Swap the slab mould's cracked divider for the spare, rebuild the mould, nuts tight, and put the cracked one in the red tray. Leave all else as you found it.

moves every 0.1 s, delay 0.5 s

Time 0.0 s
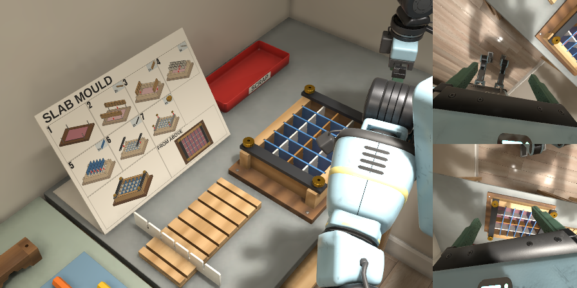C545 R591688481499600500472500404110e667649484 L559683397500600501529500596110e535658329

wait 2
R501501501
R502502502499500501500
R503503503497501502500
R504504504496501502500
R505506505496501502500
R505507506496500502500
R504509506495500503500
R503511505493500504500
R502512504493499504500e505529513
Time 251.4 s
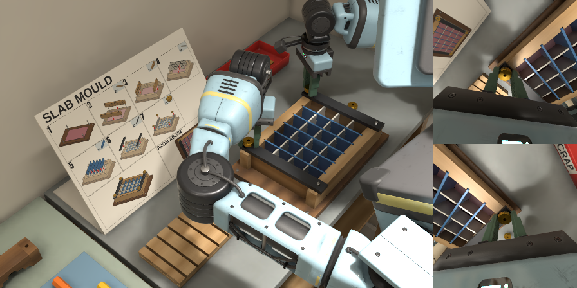C545 R554725523499600499472500596026e631681519 L514724477500600501599500486026e491678403

hold
hold
R500498499500500500510 L500500500500500500510
R500498499500500500507 L500500500500500500507
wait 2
R500501500500487500500e501497500 L500500500500488500500
R500501500500466500500 L500500500500466500500
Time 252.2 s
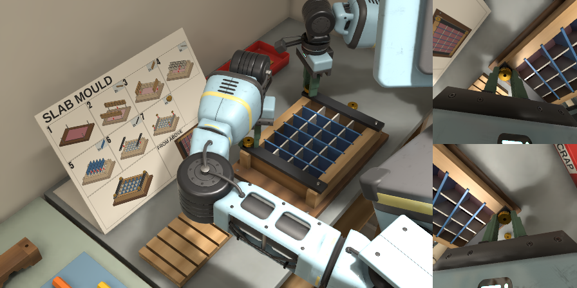C545 R554725523499600499473500596026e631681519 L514724477500600501599500486027e491678403

R500500500500451500500 L500500500500451500500
R500500500500445500500 L500500500500445499500
R500500500500445500500e500498500 L500500500500445499500
R500500500500444500500 L500500500500444499500
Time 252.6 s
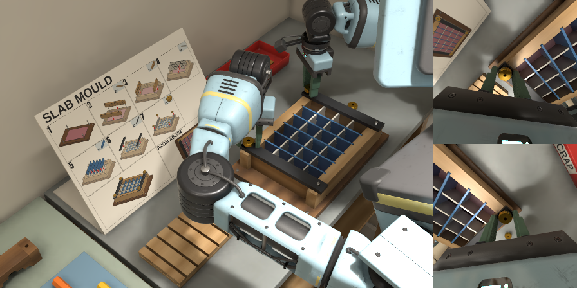C545 R554724523499600499471500596033e631681519 L514724477500600501599500488033e491678403

R500500500500444500500 L500500500500445500500
R501501500500444499500 L500500500499444500500e501495501
R500500501500445499500e501498500 L500500500499444499500
R500500500500444500500 L500500500500444499500
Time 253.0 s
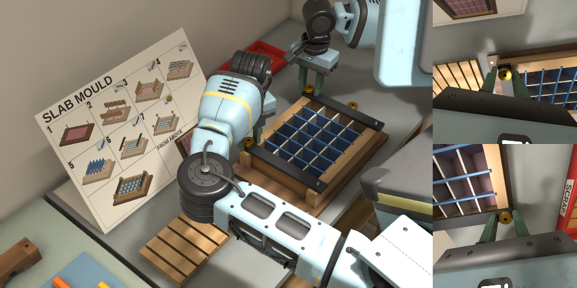C545 R554724523499600500421499561033e631681519 L514724477500600502588499547033e491677403

R500500500500444500500 L500500500500445500500
R500499500500445499500e499498499 L500499500500445500500
R500500500500444499500 L500500500500444500500
R500500500499444500500 L500500500500444499500
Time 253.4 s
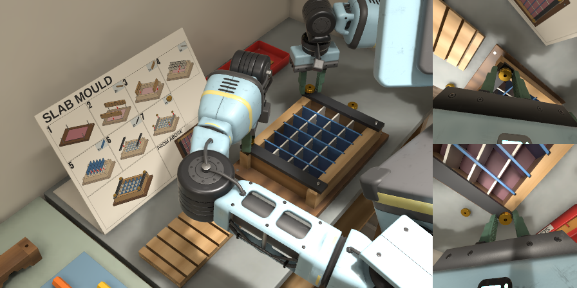C545 R555724523499600500404499473033e631681519 L514724477500600501514499599033e491676403

R500502500499445499500 L500501500500445499500
R500500501500444500500e500498500 L500499500500444500500
R500500500500444500500 L500500500499444500500
R500499500500444500500 L500500500500444499500e500494499
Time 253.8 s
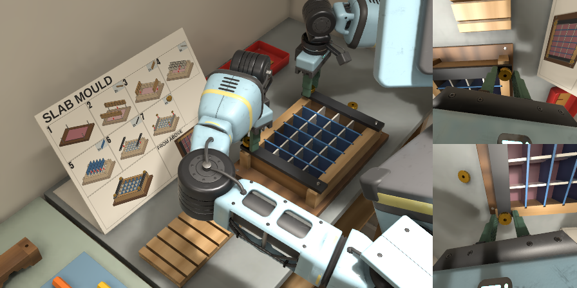C545 R555724523499600500446499416033e631680519 L514724477500600501446499584033e491675403

R500500499500445500500 L500500500500444499500
R500500500500444500500e500499500 L500499500500444500500
R500500500500444500500 L500500500499444500500
R500500500500444500500 L500500500499444499500
